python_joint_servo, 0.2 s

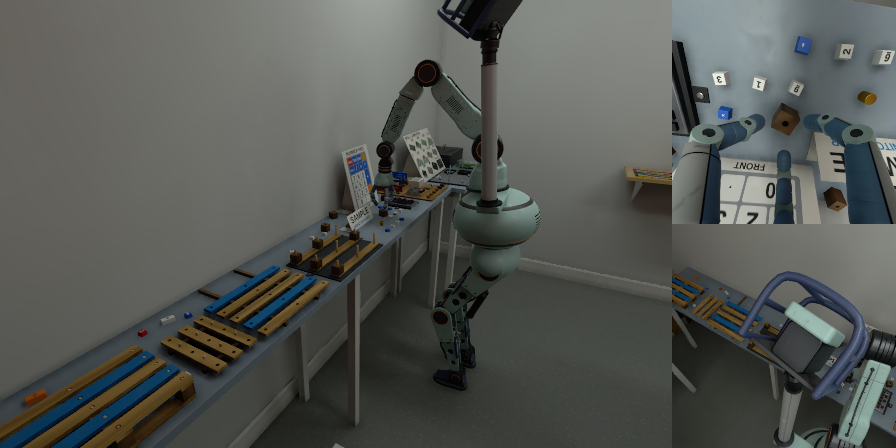R joints -12 29 122 -3 21 -53, 388 84 860, 1 0 -100, 38 92 1, 50, tips 0 -33 146, 29 17 146, -29 17 147. Torso joints 291. Base. Camera -328 1642 1433, 49 -79 -37, -85 -53 -2
arm.servo_j([-0.202, 0.513, 2.132, -0.060, 0.369, -0.921])
arm.gripper.move(0.050)
arm.move_thumb(0.000, -0.033, 0.146)
arm.move_index(0.029, 0.017, 0.146)
arm.move_middle(-0.029, 0.017, 0.147)
torso.move(0.291)
base.move(0.000, 0.000, 0.000)

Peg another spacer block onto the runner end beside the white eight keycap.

arm.servo_j([-0.203, 0.557, 2.131, -0.069, 0.327, -0.911])
arm.move_thumb(0.000, -0.034, 0.146)
arm.move_middle(-0.029, 0.016, 0.146)
